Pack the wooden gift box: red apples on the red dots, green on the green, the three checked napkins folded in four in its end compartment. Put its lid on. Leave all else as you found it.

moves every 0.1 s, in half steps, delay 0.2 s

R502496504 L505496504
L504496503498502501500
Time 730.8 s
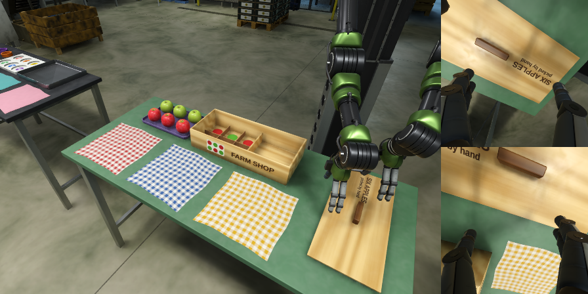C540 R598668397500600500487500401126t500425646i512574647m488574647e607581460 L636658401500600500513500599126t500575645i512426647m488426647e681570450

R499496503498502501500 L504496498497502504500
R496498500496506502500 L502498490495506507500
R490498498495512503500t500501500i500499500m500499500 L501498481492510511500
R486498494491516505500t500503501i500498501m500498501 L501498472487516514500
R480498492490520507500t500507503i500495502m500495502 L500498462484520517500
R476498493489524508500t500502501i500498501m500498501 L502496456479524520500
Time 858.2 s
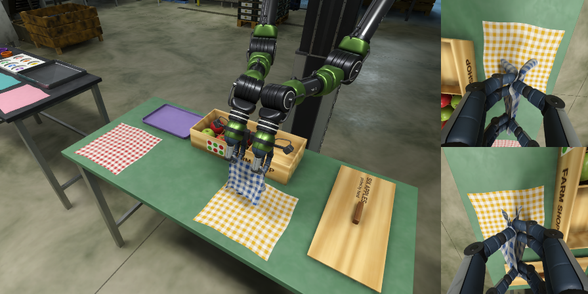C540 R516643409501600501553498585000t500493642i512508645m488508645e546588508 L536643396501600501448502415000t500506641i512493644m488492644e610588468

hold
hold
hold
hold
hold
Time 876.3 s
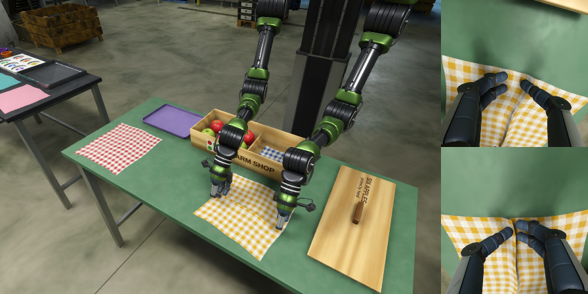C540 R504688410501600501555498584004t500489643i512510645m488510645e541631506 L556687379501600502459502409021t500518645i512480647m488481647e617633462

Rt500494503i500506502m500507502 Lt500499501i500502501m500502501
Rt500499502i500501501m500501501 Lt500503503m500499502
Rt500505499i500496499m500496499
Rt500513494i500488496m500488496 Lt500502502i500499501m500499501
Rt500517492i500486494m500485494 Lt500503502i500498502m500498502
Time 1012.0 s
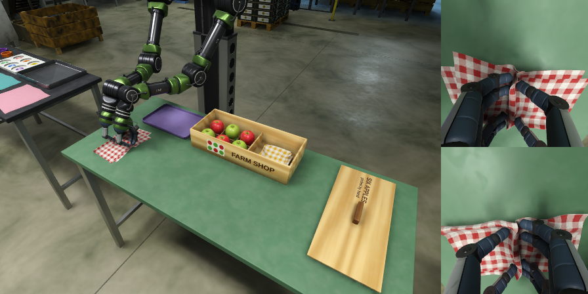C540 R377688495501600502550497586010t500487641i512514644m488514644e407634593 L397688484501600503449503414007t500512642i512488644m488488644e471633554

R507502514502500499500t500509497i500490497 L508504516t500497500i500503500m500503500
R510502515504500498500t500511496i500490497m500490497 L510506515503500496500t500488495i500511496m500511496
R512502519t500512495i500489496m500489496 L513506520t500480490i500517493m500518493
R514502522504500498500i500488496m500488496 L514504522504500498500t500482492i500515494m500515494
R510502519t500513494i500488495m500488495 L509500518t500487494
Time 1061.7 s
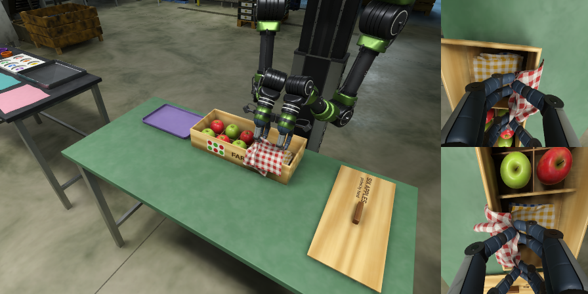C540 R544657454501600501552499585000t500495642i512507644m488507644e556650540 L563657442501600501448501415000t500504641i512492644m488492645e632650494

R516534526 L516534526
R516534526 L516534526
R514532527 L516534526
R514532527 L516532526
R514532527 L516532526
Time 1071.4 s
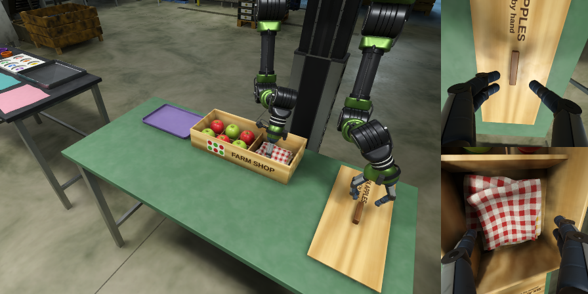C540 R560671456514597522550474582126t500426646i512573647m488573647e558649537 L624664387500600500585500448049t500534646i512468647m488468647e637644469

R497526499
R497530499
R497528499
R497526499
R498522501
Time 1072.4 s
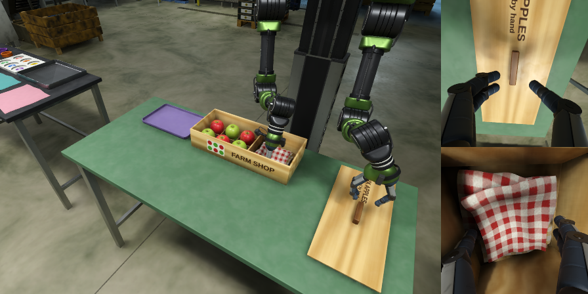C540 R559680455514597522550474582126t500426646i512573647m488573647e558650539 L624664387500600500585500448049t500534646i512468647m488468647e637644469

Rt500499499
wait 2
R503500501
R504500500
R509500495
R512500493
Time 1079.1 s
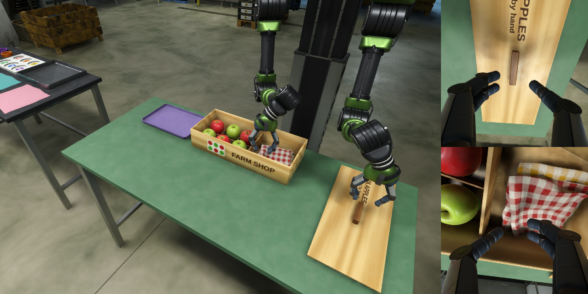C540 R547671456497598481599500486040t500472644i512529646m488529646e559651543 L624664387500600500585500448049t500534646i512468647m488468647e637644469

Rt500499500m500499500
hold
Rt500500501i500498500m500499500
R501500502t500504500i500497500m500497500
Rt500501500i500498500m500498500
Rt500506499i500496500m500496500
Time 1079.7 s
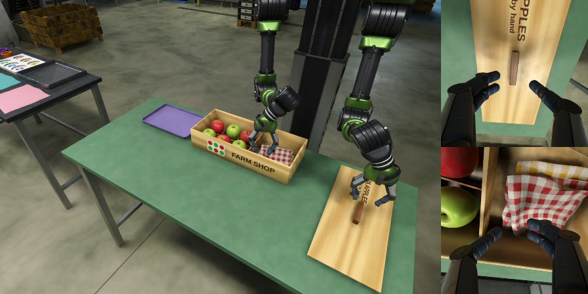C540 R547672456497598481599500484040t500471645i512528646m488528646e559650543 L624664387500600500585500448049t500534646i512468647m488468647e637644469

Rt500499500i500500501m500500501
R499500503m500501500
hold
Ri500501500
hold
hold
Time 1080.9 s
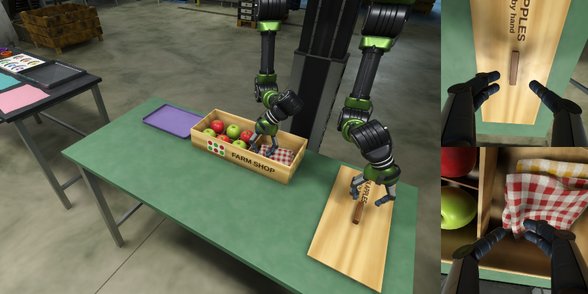C540 R547675455493599485598504483031t500476645i512523646m488525646e559650542 L624664387500600500585500448049t500534646i512468647m488468647e637644469

R499526498509500500500t500512496i500490497m500490497
R499520498506500499500t500498501i500501501m500500501
R500512500t500495502
Ri500506502m500505502
hold
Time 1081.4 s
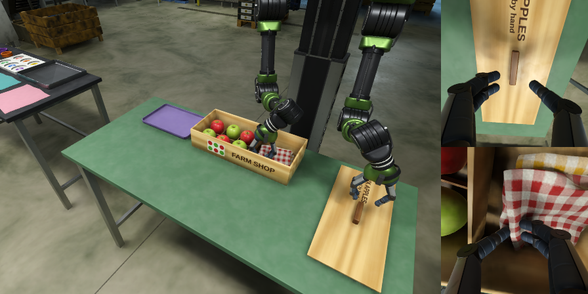C540 R547681454494599492599504483019t500482644i512518646m488519646e560649539 L624664387500600500585500448049t500534646i512468647m488468647e637644469

R499500503
Rt500502499i500497499m500497499
Rt500509498i500492498m500492498
Rt500515495i500487496m500487496
Rt500516494i500487496m500487496
Rt500515494i500487496m500487496
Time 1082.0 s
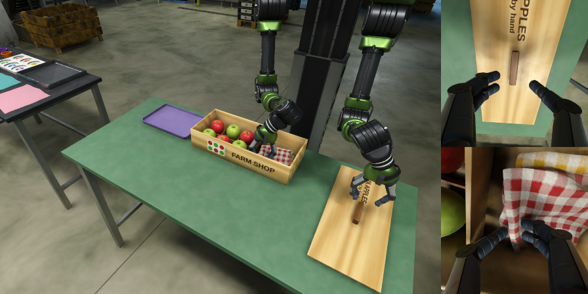C540 R547681454494600492599504483022t500480644i512519646m488519646e559649539 L624664387500600500585500448049t500534646i512468647m488468647e637644469

Rt500507497i500492498m500493498
Rt500506498i500493498m500494498
Rt500504500i500495499m500495499
Rt500509496i500491496m500491497
Rt500511495i500489496m500489496
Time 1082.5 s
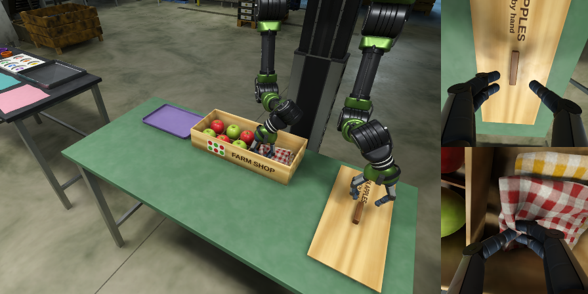C540 R547681454494600492599504483000t500495640i512507643m488507643e559649539 L624664387500600500585500448049t500534646i512468647m488468647e637644469

Rt500512494i500488495m500488495
Ri500488495
Rt500513494m500488495
Ri500488495
hold
Rt500514493i500487494m500487494
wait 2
R500494504498500501500i500486494
R499490507496500502500
R498486510496504500500
R499488514494508501500m500486494
R499492519494510501500
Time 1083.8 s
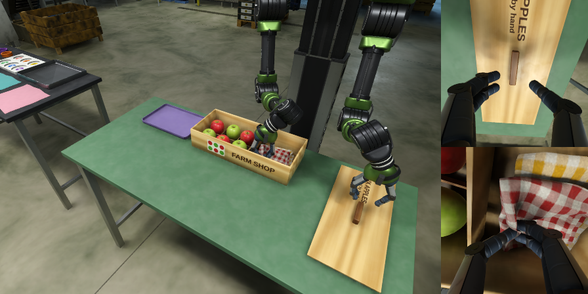C540 R547681454494599491599505483000t500495641i512506645m488506644e559650539 L624664387500600500585500448049t500534646i512468647m488468647e637644469

R498496522494510501500t500515492
R496500522496510500500i500486493
R497502520498510501500
R497504515500508500500
R498504510
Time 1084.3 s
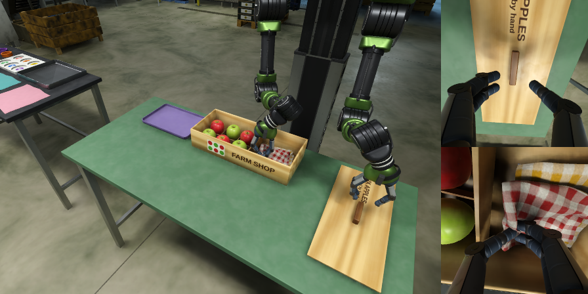C540 R547679457493599487597504477000t500495642i512506645m488506645e559650543 L624664387500600500585500448049t500534646i512468647m488468647e637644469

R499502507t500509496i500492496m500492496
R498500505t500497501i500502500m500502500
Rt500489504i500509502m500509502
Rt500487504i500510502m500510502
Rm500509502
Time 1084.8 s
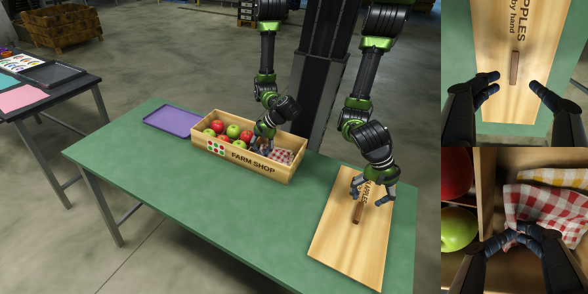C540 R546680459492599487596504473000t500495642i512507645m488506645e559651544 L624664387500600500585500448049t500534646i512468647m488468647e637644469

Rt500496501m500504501
Ri500501500m500501500
R499498503t500496500i500504500m500504500
R496496505498500501500i500504500
R494494506496500502500i500504500
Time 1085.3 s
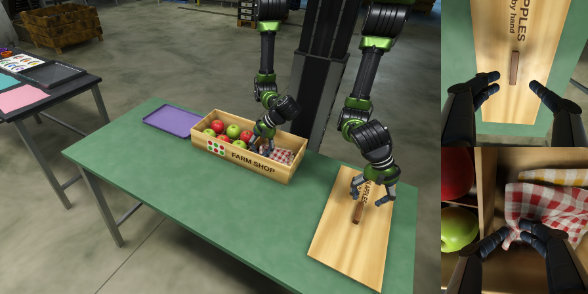C540 R546680459492599487596504473017t500482646i512516647m488516647e559651544 L624664387500600500585500448049t500534646i512468647m488468647e637644469

R492488506492496502500t500497500i500504500m500504500
R492480506490492503500t500495500i500504500
R496472505492486502500t500495500m500503500
R501466502494480501500t500495500
R507462501494474501500t500499500
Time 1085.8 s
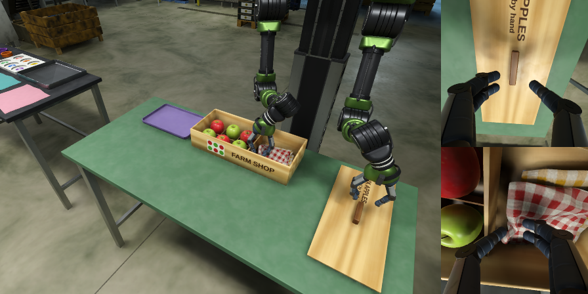C540 R545677460491598483597505476028t500477645i512522647m488522647e559651546 L624664387500600500585500448049t500534646i512468647m488468647e637644469

R509462500494472501500t500501500
R505472502496480500500
hold
hold
hold
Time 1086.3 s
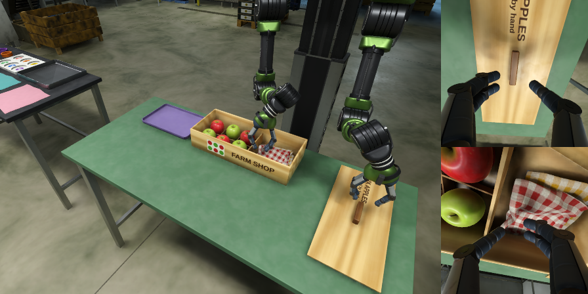C540 R546671459494597478600504492030t500475645i512523647m488523647e559652549 L624664387500600500585500448049t500534646i512468647m488468647e637644469

R501500502500498500500t500497500i500503500m500503500
R503500501500496500500t500496500i500504500m500504500
R503498501503492501500t500495500i500505500m500505500
R503498501505490502500
R502498499505488502500t500495500i500505500m500505500
R504500498505486502500
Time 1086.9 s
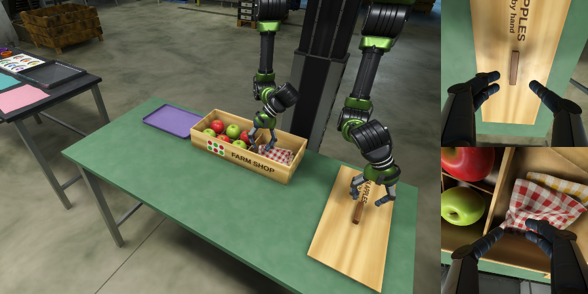C540 R546670459495597478600504495037t500472645i512527647m488527647e558652549 L624664387500600500585500448049t500534646i512468647m488468647e637644469

R504500500507482501500t500495500i500505500m500505500
R504498500510480502500
R504498498510478502500t500495500i500506500m500506500
R505498497510478502500i500504500m500504500
R505500497509476500500t500494500i500506500m500506500
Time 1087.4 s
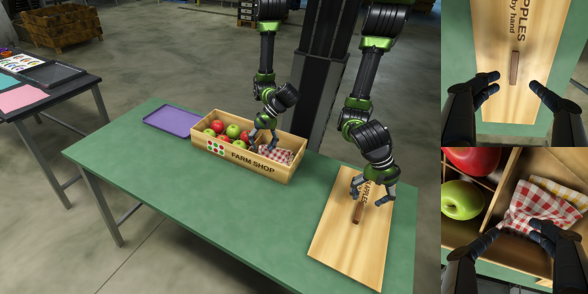C540 R547670459496598483600505507049t500466645i512533647m488533647e559652548 L624664387500600500585500448049t500534646i512468647m488468647e637644469

R505498497509476500500t500496500i500504500m500504500
R505498497509476500500t500494500i500506500m500506500
R506500499509476500500t500497500i500504500m500504500
R506500499509476500500t500494500i500506500m500506500
R506502499509478500500t500496500i500504500
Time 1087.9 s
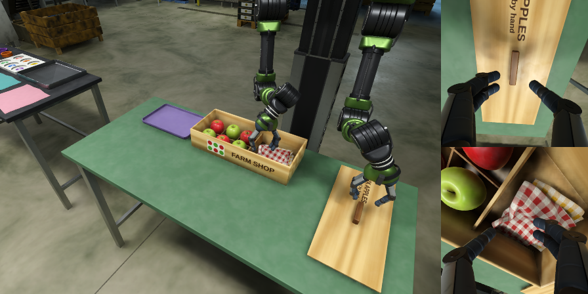C540 R548670458498599490597505525063t500459645i512540647m488540647e559651546 L624664387500600500585500448049t500534646i512468647m488468647e637644469

R504502500509480500500t500494500i500506500m500506500
R504502498508482498500i500504500
R504502498506484499500t500494500i500506500m500506500
R502502499504486498500t500496500
R503500501504490498500t500496500i500504500m500504500
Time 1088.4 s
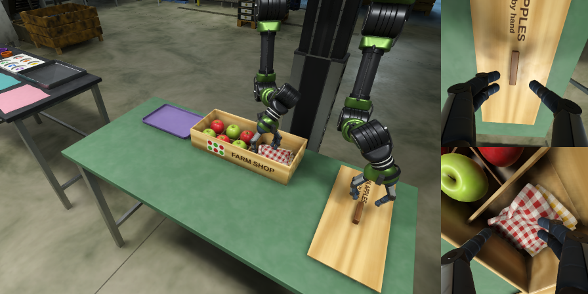C540 R549671457499600497591502541078t500452645i512547647m488547647e559651545 L624664387500600500585500448049t500534646i512468647m488468647e637644469

R501502502502494499500
R502510504
R503522505
R506530511
R507534514
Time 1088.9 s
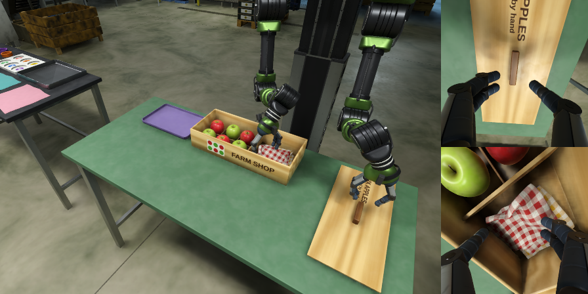C540 R550671457500600500588500548088t500447645i512552647m488552647e559651545 L624664387500600500585500448049t500534646i512468647m488468647e637644469

R508532519
R509528518
R508520516
R507516512
hold
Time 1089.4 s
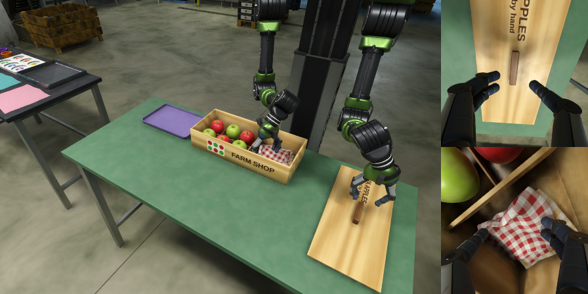C540 R551678459500600500588500548088t500447645i512552647m488552647e558652549 L624664387500600500585500448049t500534646i512468647m488468647e637644469

hold
R499496503
R499490503
R499478503
R498468501
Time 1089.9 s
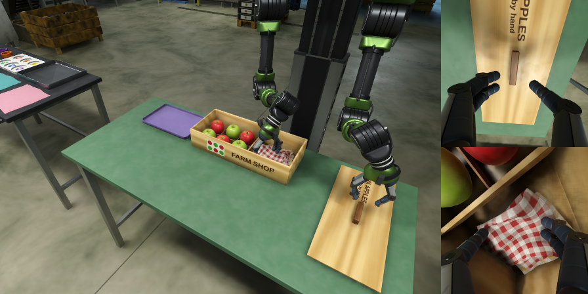C540 R552681461500600500588500548088t500447645i512552647m488552647e558652551 L624664387500600500585500448049t500534646i512468647m488468647e637644469

R497456499
R498448496
R499442498
R497442499
R498458501
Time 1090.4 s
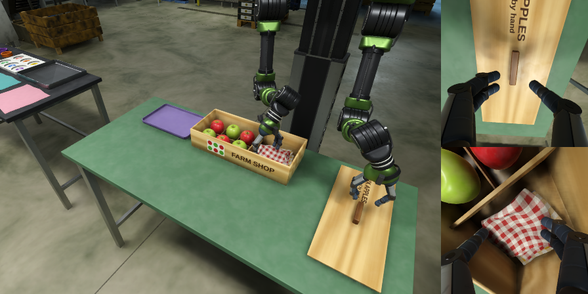C540 R552674460500600499588500548088t500447645i512552647m488552647e559652548 L624664387500600500585500448049t500534646i512468647m488468647e637644469

R499478503
hold
hold
hold
R499492503
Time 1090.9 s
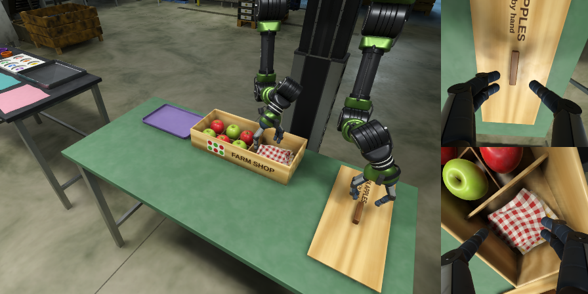C540 R552666460500600500588500548088t500447645i512552647m488552647e559651545 L624664387500600500585500448049t500534646i512468647m488468647e637644469

R496484505498502501500
R492470506496502500500
R489460510494504501500
R485450515492504502500
R476448519492506502500
R460458528492508502500
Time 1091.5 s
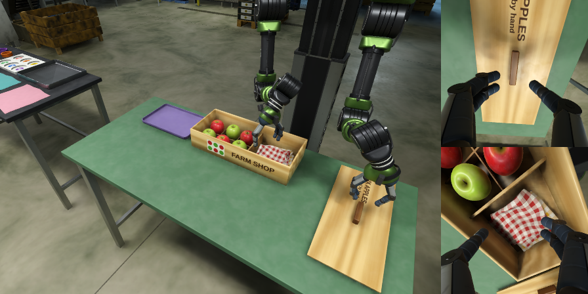C540 R551662461500600498588501547088t500447645i512552647m488552647e559651544 L624664387500600500585500448049t500534646i512468647m488468647e637644469

R443470537494510501500
R428484547495510503500
R421492551496510502500
R417496553497512504500
R417498553496512502500 Lt500499500m500501500
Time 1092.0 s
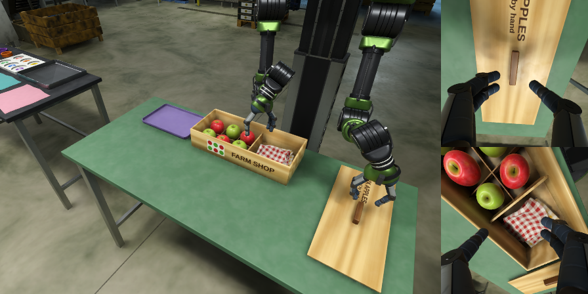C540 R541653467498600492591505541088t500447645i512552647m488552647e557651547 L624664387500600500585500448049t500534646i512468647m488468647e637644469

R419498552496512502500 L501506502
R419498552496512502500 L501514502i500501500
R417498553497512504500 L499526503t500495499i500505499m500504499
R417498553497512504500 L499534503t500496500i500504500m500504500
R417498553497512504500 L497540504t500495499i500504499m500504499
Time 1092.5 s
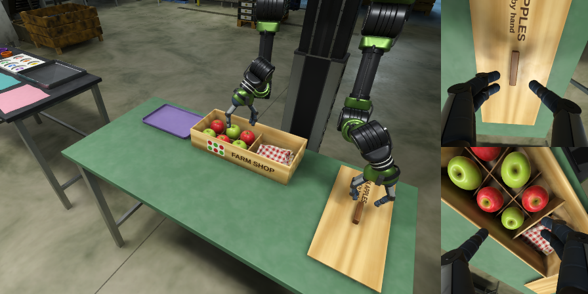C540 R523653478497599490594507533088t500447645i512552647m488552647e555653555 L624665387500600500585500448048t500533646i512468647m488468647e637645470

R419498552496512502500 L497542504t500488497i500509498m500509498
R419498552496512502500 L499542503t500498500i500502500m500501500
R419498552496512502500 L499540503t500493498i500506499m500506499
R417498553496512502500 L499534503t500503502i500499501m500500501
R417498553496510502500 L499530503t500498500i500502500m500502500
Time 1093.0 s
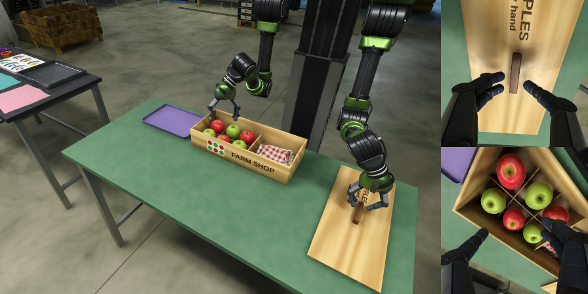C540 R505653489495599488597508524088t500447645i512552647m488552647e555653560 L623674387500600500585500448030t500523644i512476645m488476645e638646472

R419498552496510502500 L501524502t500502502i500499501m500500501
R421500551498512501500 L501520502t500497500i500502500m500502500
R425502551498512501500 L501516502t500501501i500500501m500500501
R429506549498512501500 L501514502t500498500i500503500m500503500
R432508547497512499500 Lt500495498i500503499
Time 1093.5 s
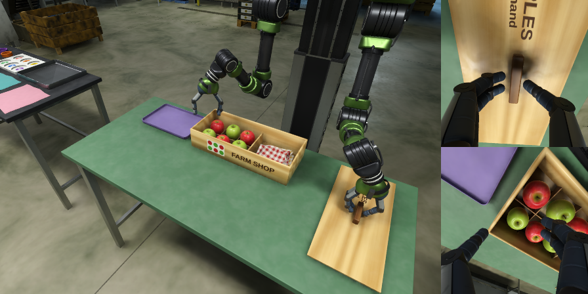C540 R486653500493599486598509516088t500447645i512552647m488552647e554653561 L623681387500600500585500448029t500523645i512477646m488477646e638647474

R436510545497512499500 Lt500497500i500503500m500503500
R439512543498512496500 Lt500501500i500500501m500500501
R443514542498510496500 Lt500495499i500504499m500504499
R445514541498510496500 Lt500487495i500511496m500511496
R449516541498510496500 Lt500479491i500517494m500517494
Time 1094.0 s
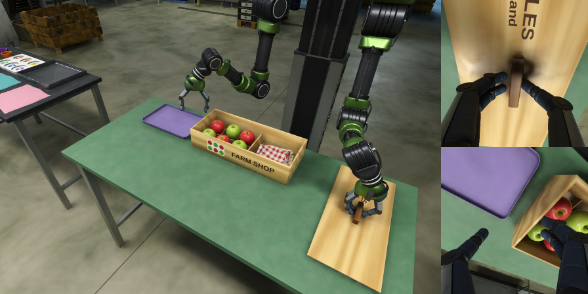C540 R471655510493599484599508507088t500447645i512552647m488552647e550653559 L623683387500600500585500448023t500520645i512480647m488480647e639647475

R451516540498510496500 Lt500481491i500515494m500515494
R451516540498510496500 Lt500482491i500515494m500515494
R452516537498510496500 Lt500482492
R457516534498510496500
R467512527
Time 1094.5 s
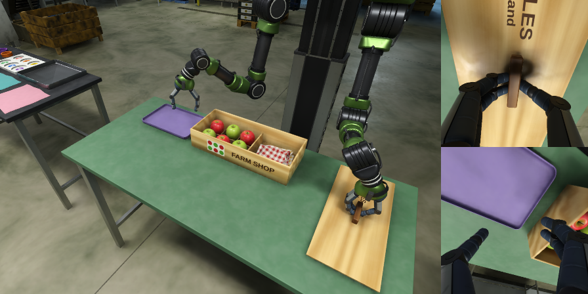C540 R460658518496598483600504499088t500447645i512552647m488552647e545652558 L623683387500600500585500448013t500514643i512485645m488485645e639647475

R476508519499504498500
R488502511
hold
hold
hold
